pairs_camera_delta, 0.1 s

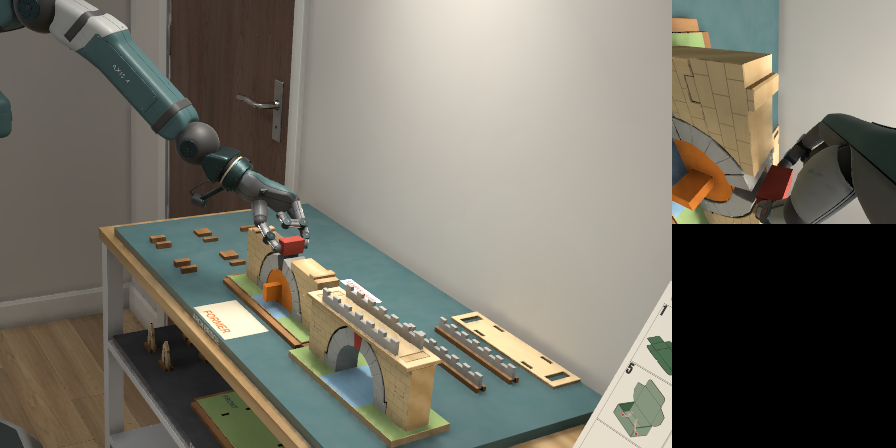R -77 33 1610, 34 85 -41, 86 -11 50, 23, tips 15 19 124, 15 71 125, 6 43 68. Base. Camera 732, 7 -94 -35

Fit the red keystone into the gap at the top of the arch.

position x=-1 y=+10 z=+4 rotation rx=+0.3 ry=-0.1 rz=+0.2 grip=-15 thumb thumb_x=+0 thumb_y=+3 thumb_z=+0 index index_x=+1 index_y=-3 index_z=+0 middle middle_x=+0 middle_y=+0 middle_z=+0 | base forward=+0 left=+0 turn_left=+0.0
